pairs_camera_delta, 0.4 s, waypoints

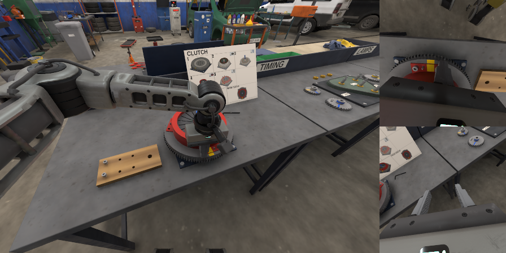R 530 -3 305, 7 -7 100, 100 6 -6, 60. L 46 89 433, 1 73 69, -98 13 -13, 0. Base. Head 0 44. Camera 438, 0 -72 -69

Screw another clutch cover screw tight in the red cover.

R: position x=+0 y=+0 z=+1 rotation rx=-0.1 ry=+0.0 rz=+0.0 | L: position x=+21 y=-3 z=+3 rotation rx=+0.4 ry=-0.5 rz=+0.1 grip=+1 | base forward=+0 left=+0 turn_left=+0.0 | head pan=+0.1 tilt=+0.0
